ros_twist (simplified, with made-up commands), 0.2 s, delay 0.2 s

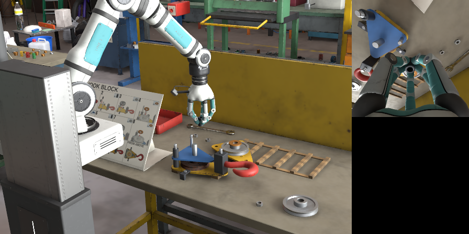R 532 -170 160, 0 0 -100, 96 -28 0, 15, tips 0 -16 145, 16 -4 145, 9 12 145, -9 12 145, -15 -5 145. Base. Camera -907 -1144 833, 74 57 -35, 59 -80 -4

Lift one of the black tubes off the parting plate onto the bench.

twist: {linear: {x: 0.100, y: 0.163, z: -0.180}, angular: {x: -0.01, y: 0.01, z: 0.13}}
gripper: {position: 0.001}
thumb: {thumb_x: 0.000, thumb_y: 0.000, thumb_z: 0.000}
index: {index_x: 0.000, index_y: 0.000, index_z: 0.000}
middle: {middle_x: 0.000, middle_y: 0.000, middle_z: 0.000}
ring: {ring_x: 0.000, ring_y: 0.000, ring_z: 0.000}
little: {little_x: 0.000, little_y: 0.000, little_z: 0.000}
cmd_vel: {linear: {x: 0.000, y: 0.000}, angular: {z: 0.00}}
